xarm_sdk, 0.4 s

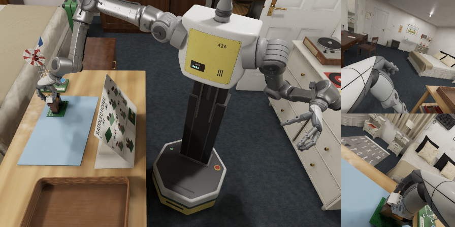R 379 -764 138, 0 -1 -100, 48 -88 1, 25, tips 15 30 134, 26 71 135, 6 71 135, -11 47 60. L 248 405 359, 50 -63 -59, -81 -59 -6, 104, tips 9 10 133, 25 -112 135, 6 -113 135, -11 -113 131. Camera 1012 178 1066, -65 -24 -72, -41 91 7
right.set_servo_cartesian([379.1, -763.9, 137.7, 179.5, 0.2, 28.4])
right.set_gripper_position(209)
right.move_thumb(15.1, 29.6, 133.7)
right.move_index(25.9, 71.2, 134.9)
right.move_middle(6.2, 71.3, 134.6)
right.move_ring(-10.7, 47.1, 60.0)
left.set_servo_cartesian([247.9, 404.9, 358.9, -174.0, -53.5, -58.7])
left.set_gripper_position(850)
left.move_thumb(8.8, 9.9, 133.1)
left.move_index(24.9, -112.4, 134.9)
left.move_middle(6.5, -112.6, 135.3)
left.move_ring(-11.4, -113.2, 131.3)

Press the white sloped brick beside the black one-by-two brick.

right.set_servo_cartesian([377.9, -765.2, 130.0, 179.5, 0.1, 28.4])
right.set_gripper_position(86)
right.move_thumb(17.1, 62.6, 120.7)
right.move_index(23.5, 53.8, 129.2)
right.move_middle(5.6, 54.9, 127.9)
right.move_ring(-10.7, 46.4, 60.3)
left.set_servo_cartesian([247.9, 404.6, 359.0, -173.9, -53.5, -58.7])
